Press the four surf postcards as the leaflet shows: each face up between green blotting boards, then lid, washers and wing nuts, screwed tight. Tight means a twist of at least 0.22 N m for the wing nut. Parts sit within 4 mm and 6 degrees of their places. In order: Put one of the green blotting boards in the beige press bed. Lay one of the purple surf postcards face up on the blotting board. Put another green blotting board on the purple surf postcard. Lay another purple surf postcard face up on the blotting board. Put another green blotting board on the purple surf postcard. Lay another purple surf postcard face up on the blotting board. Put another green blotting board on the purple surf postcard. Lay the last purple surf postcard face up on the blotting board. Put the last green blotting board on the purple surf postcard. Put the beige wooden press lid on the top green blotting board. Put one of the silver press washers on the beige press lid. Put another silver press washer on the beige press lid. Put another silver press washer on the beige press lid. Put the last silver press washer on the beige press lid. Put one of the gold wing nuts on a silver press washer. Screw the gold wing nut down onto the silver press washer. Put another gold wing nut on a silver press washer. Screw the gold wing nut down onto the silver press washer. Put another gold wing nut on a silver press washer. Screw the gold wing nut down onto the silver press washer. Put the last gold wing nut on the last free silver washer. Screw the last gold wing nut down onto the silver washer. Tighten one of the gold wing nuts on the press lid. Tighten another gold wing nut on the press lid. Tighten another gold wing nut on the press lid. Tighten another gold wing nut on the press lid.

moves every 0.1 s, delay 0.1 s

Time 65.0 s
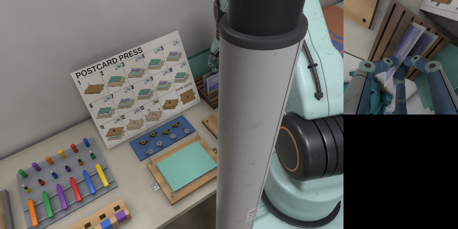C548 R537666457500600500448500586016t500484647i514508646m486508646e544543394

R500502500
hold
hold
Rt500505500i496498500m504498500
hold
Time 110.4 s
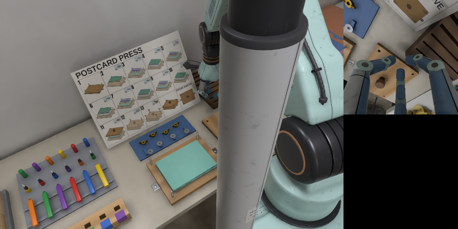C548 R524670430500600497580502561022t500481646i516509646m484509646e536535386

R507503512503510499500
R504502507502506499500
R501501503
R500500501
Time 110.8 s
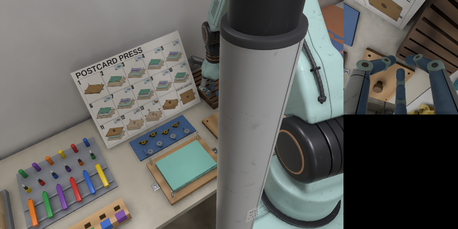C548 R526671434500600500586500552022t500481646i516509646m484509646e537536387

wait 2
B496499500
B485498500
B470497500
B456496500
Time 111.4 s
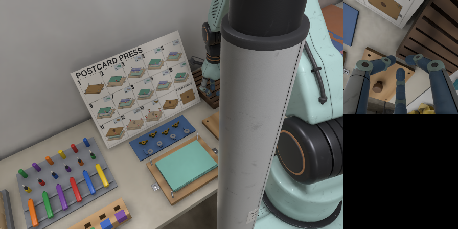C548 R527671433501600499585500552022t500481646i516509646m484509646e538536385

B447495500
B445494500
B447494500
B456495500
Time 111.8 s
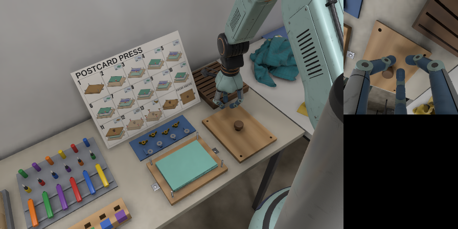C548 R540671411501600500585500552022t500481646i516509646m484509646e552536362

B470497500
B485499500
hold
hold
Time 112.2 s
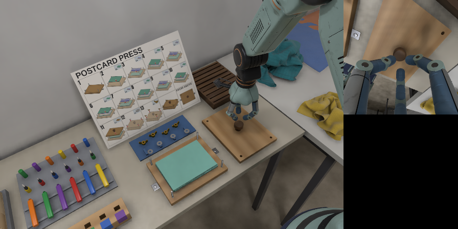C548 R546670401500600500585500552022t500481646i516509646m484509646e556536354

hold
hold
hold
hold
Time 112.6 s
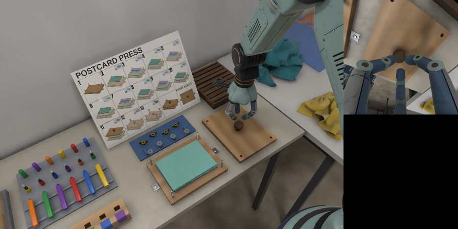C548 R545671402501600500585500552022t500481646i516509646m484509646e556536355

hold
E500499
E500491
E500483
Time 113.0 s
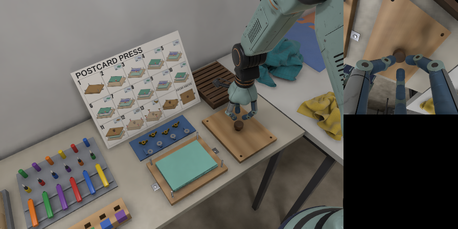C548 R545671402501600500585500552022t500481646i516509646m484509646e556536355

E500483
hold
hold
hold
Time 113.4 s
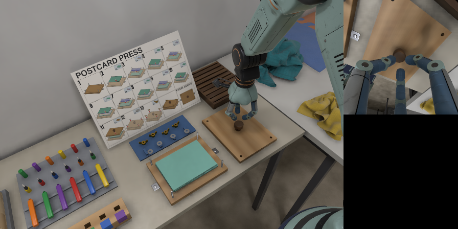C548 R545671402501600500585500552022t500481646i516509646m484509646e556536355

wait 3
Rt500497500i502502500m498502500
Rt500487500i511507500m489507500
hold
hold
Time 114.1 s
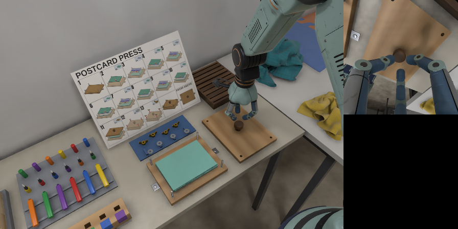C548 R545671402501600500585500552035t500473647i522513646m478513646e556536355

hold
hold
hold
R500503499
R501508498
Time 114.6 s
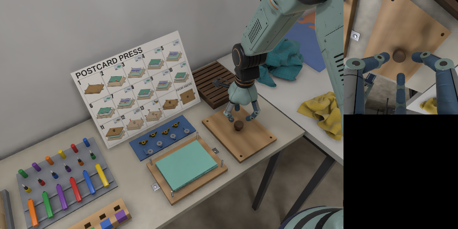C548 R545671402501600500585500552047t500468646i527516646m473516646e556536355

R501512497
R501514497
R501515498
R501514499
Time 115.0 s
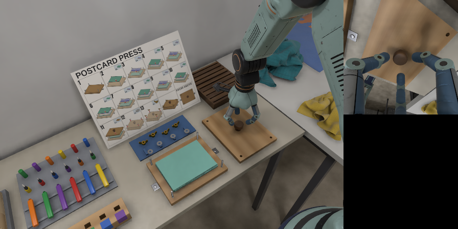C548 R545676400501600500585500552047t500468646i527516646m473516646e555540357

R500512500
R500510500
R500506500
R500502500
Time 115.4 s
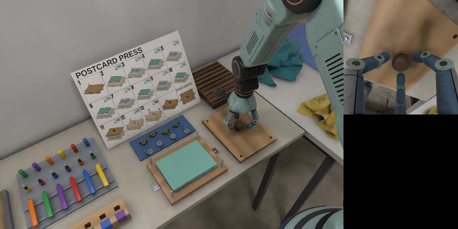C548 R546681400501600500585500552047t500468646i527516646m473516646e555542359

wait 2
Rt500502500i499499500m502499500
Rt500505500i496498500m504498500
hold
Rt500505500i496498500m504497500
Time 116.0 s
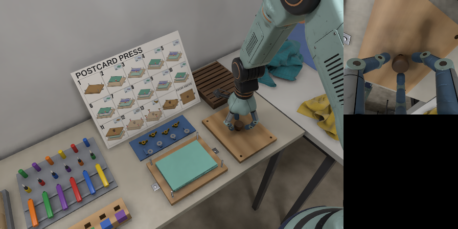C548 R546682400501600500585500552044t500470646i526515646m474515646e555543360

Rt500505500i496498500m504497500
Rt500505500i496498500m504497500
Rt500505500i496498500m504498500
Rt500505500i496498500m502499500
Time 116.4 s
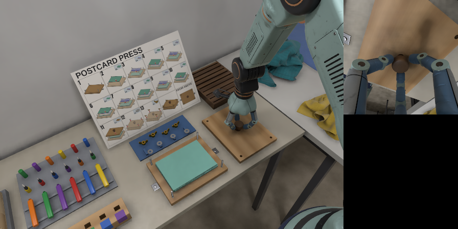C548 R546682400501600500585500552032t500477647i521513646m479512647e555543360

Rt500499500i496497500m500501500
Ri496497500
Rt500506498i495497498m507496497
Rt500513496i489493494m514492494
Rt500514494i486492492m516490492
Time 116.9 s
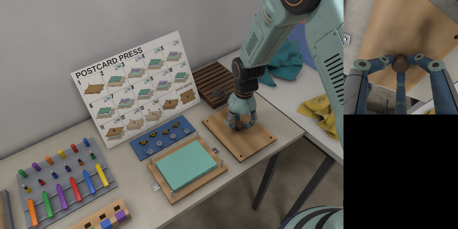C548 R546682400500600500585500552028t500478647i518511647m480512647e555543360

R500496500t500513495m515491493
R500490500
R500478500t500513494i485491492m517490492
R500466500t500515493i483490490m519488490
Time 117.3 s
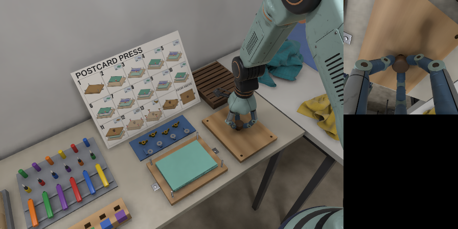C548 R546680400500600500585500552026t500480647i517510646m480512646e555542359

R499464499500499501500t500516492i481489489m521487489
R497467498500498501500
R494473496500495500500
R491480493500492499500t500516492
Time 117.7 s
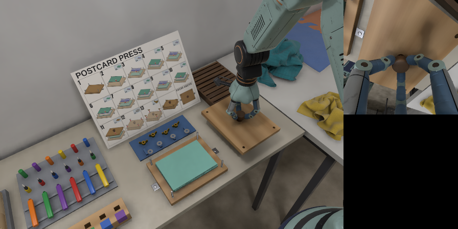C548 R545664400500600500584500554026t500480646i517510646m481512647e557530349

R486488490500488500500
R482495487500484500500
R480499485499482500500
R480500484499481500500
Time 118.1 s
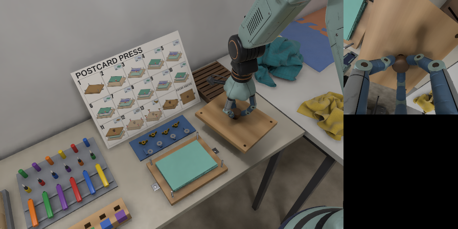C548 R538661395500600500572500570026t500480646i517510646m481512647e553528345

R480499485500481500500
R480499485500482500500
R480499484500482501500
R480499485500482501500
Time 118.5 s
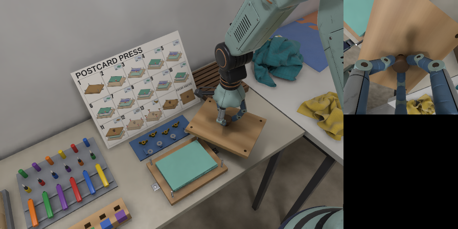C548 R529661388501600500549500587026t500480646i517510646m481512647e549527342

R480499485500482500500
R480500485499482500500
R480500485499482500500
R480500484500482501500
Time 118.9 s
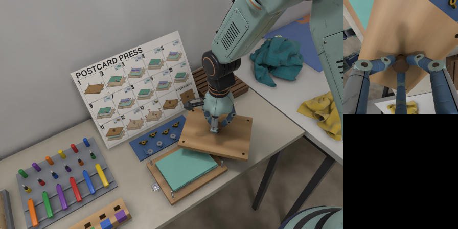C548 R522661383500600500527500596026t500480646i517510646m481512647e545526340

R480499485500482501500
R480499485500482500500
R480499485500482500500
R480499484500482500500
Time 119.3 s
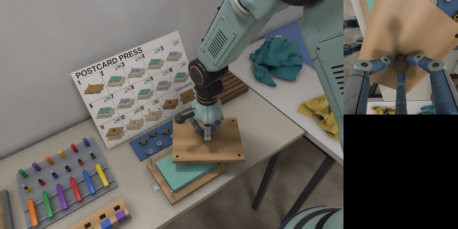C548 R513661376500600500500500600026t500480646i517510646m481512647e541526337

R480499484499482500500
R480500485499481501500
R480500485500481501500i481491489m521488488
R480499485500482500500
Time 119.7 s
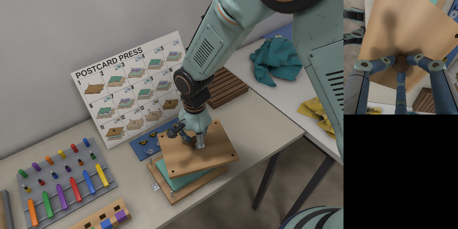C548 R503662369500600500469500595026t500480646i517510646m481512647e535527333

R483500487500485500500
R487503490500489501500
R492506494500493501500
R497508498
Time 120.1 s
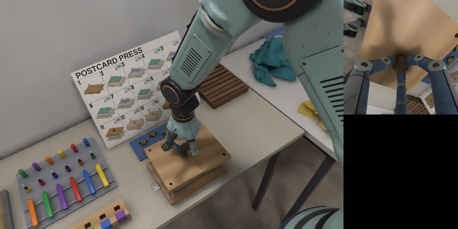C548 R496663364500600500451500587026t500480646i517511646m481513647e532527331

R499506499500499500500
hold
hold
hold
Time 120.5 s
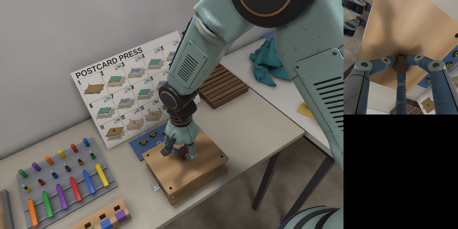C548 R495665363500600500449500586026t500480646i517511646m481513647e530529332

R502500500501501499500
R502501499502502498500
R501503499
R500506500
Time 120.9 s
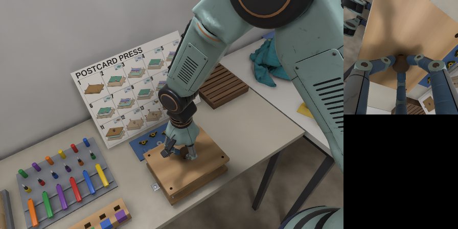C548 R496666363501600502450499587026t500480646i517511646m481513647e529529332

R501510500
R501512500
R500510500
R500507500
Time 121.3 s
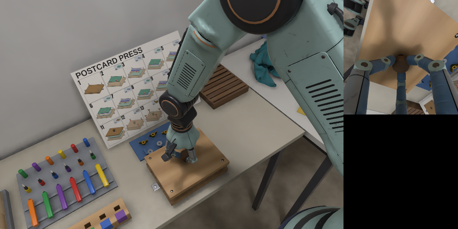C548 R496671363501600502450499587026t500480646i517511646m481513647e527532333

hold
R500500500
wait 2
R500500500t501512495i485493493m516490492
Rt500504499i495498498m506496498
Rt500499500i501501500m499501500
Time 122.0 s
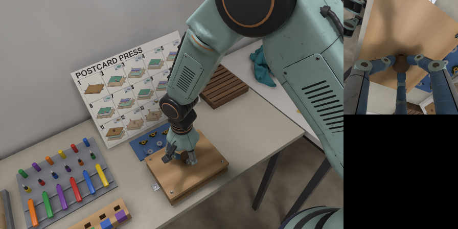C548 R496673363501600502450499587026t500480646i517511646m481513647e526534335

R500500499500500499500t500497500i503502500m497502500
Rt500495500i504502500m496502500
R500500500t500489500i509505500m492504500
Rt500492500i507504500m493502500
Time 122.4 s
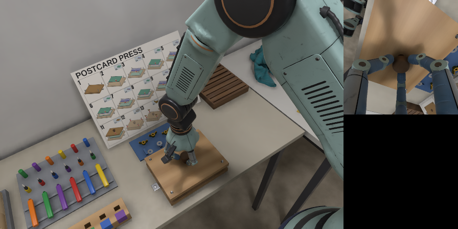C548 R496673363502600502450499587035t500475647i521513646m477515647e526534334

Ri505502500m496501500
hold
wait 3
R500497501
R498485505500499500500
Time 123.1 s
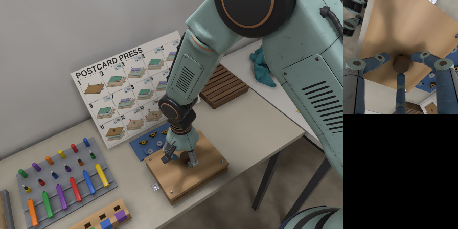C548 R496672363502600502450500587047t500469647i527516647m472517647e526533334

R495475512500498501500
R489482523500498501500
R483495533499498500500
R479501542499497500500
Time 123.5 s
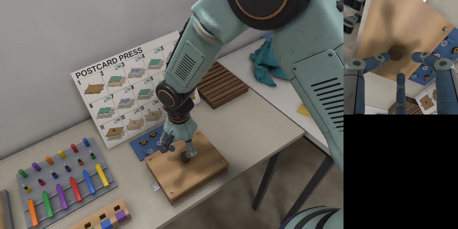C548 R494665368501600502448499586047t500469647i527516647m472517647e529531334

R478501546500497500500
R477501547500498501500
R478502545500498501500
R481507538500497501500
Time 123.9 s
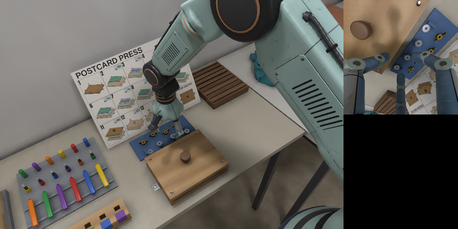C548 R484666387501600500445500584047t500469647i527516647m472517647e525541342

R486512529
R492522517501498501500
R496529508501497501500
R499525502500497501500
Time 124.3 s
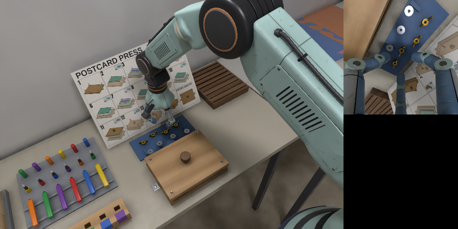C548 R478673401501600500442500581047t500469647i527516647m472517647e521556350

R500517500
R500508500
hold
hold
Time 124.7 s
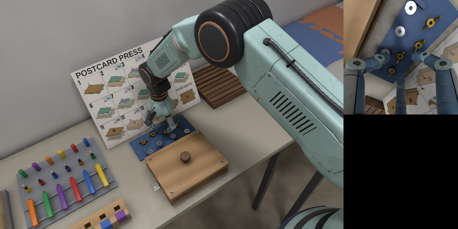C548 R478679401500600500440500580047t500469647i527516647m472517647e520559351

Rt500506500i495497500m506496499
Rt500512500i490494500m511493499
Rt500509500i492496500m508495500
Rt500505498i494496498m507496498
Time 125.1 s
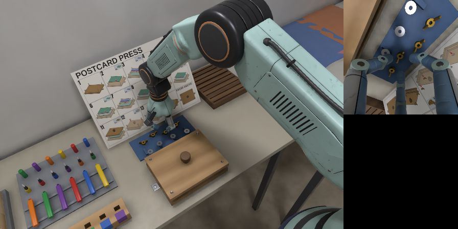C548 R478679401500600500440500580032t500477647i521512647m479512647e520559351

Rt500503500i496498500m503498500
Rt500506498i494496497m506496497
Rt500511496i487493494m512493494
Rt500501499i498499499m502499499
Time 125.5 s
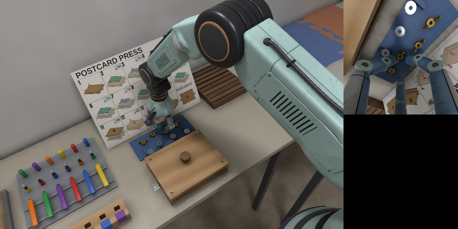C548 R478679401500600500440500580018t500483645i515508645m485508645e520559351

R500501500t500503499i494497498m506497498
R500505500t500494503i507504504m494504504
R500509501500499500500
R500512501
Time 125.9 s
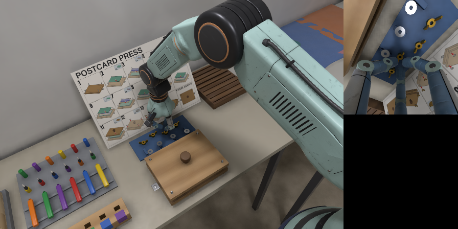C548 R478681401500600500440500580017t500483646i514508645m486508645e520560352

R500514501
R500513501
R500512500
R500509500
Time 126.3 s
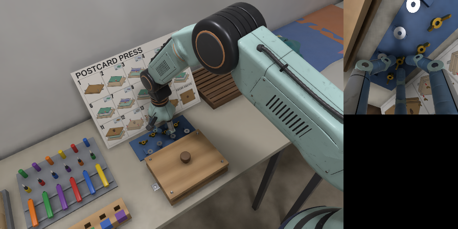C548 R478686401500600500439500580021t500481646i516509646m484509646e519564353

R500508500
hold
hold
Rt500504501i497498501m503498501
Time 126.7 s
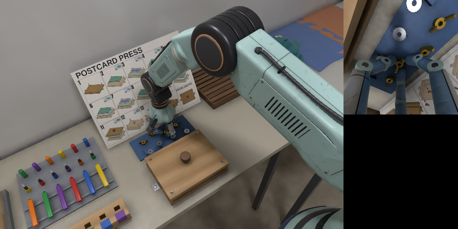C548 R478688401500600500439500580021t500482646i516509646m484509646e519566354

hold
Rt500505500i496498500m504498500
Rt500506500i495497500m505497500
Rt500501500i495497500m505497500
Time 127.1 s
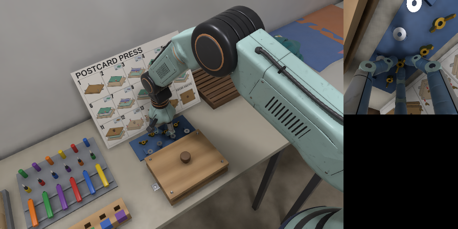C548 R478688401500600500439500580014t500485647i513508647m487508647e519565353

Ri500500499
Rt500505497i497497497m504497497
Rt500507497i496497497m504497497
hold
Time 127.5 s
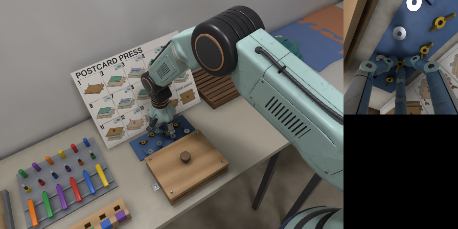C548 R478688402500600500439500580012t500485647i512507646m489507647e519565353

R499500500
R499497501t500505498i497497499
R497497505
R495498508
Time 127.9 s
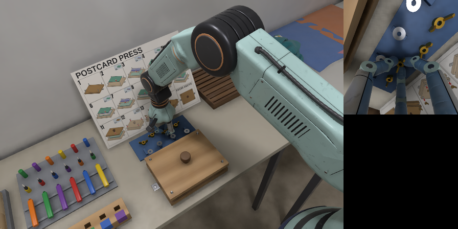C548 R478687402500600500439500580011t500486647i511507646m489508647e519565353

R494500510
R493500511
R496503506
R499504502
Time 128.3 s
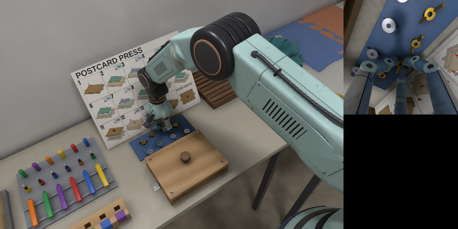C548 R475688406500600500439500580011t500486647i511507647m489508647e518570355

hold
hold
Rt500503499i499498499m502498499
Rt500499500i500499500m500499500
Rt500498500i502501500m498501500
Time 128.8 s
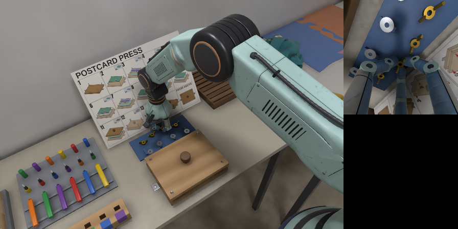C548 R475688406500600500439500580012t500486647i511507647m488508647e518570355

Rt500496500i504502500m496502500
Rt500491500i509505500m491505500
R500501500t500490500m490504500
Rt500491500m491504500
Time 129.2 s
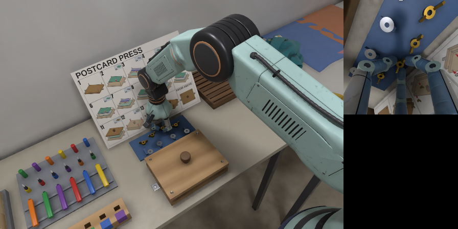C548 R475688406500600500439500580019t500482647i515509647m485510646e518570355

Ri504502500m494502500
Ri503501500
Rt500503499i497498499m503498499
R500499500t500512496i486492494m514492495
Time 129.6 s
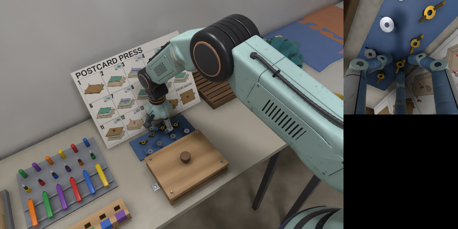C548 R475688406500600500439500580035t500474647i520512646m477513646e518570355

R500497500t500521491i476486486m525486487
R500493500t500523488i473484481m527485482
R500490500t500491504i512506506m490506505
R499486499500503500500t500486506i516510508m486509507
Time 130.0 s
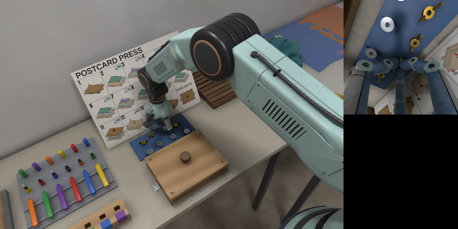C548 R475686406500600500439500580003t500488642i506503639m492504640e519568354

R497483498500507500500t500484507i518511509m484510508
R492483493500509500500t500495502i507505503m494504503
R485486487500510500500t500501499i501501500
R478493480500510500500t500503499i498499499m502499499
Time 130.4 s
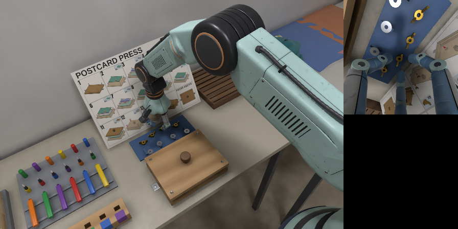C548 R473679404500600500448500585035t500474648i522513648m478513647e518563351

R472497474500510500500
R472499474500510499500t500501500
R476500478500510500500
R483502485500509500500
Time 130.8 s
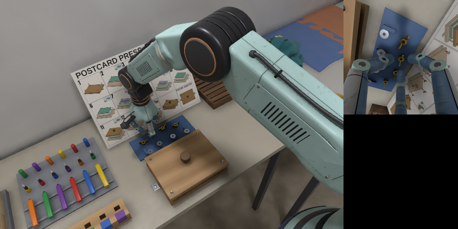C548 R461678394501600500462500592031t500477647i520512647m480512647e512563346

R491504492500510500500
R496504497499508500500
R499502499
hold
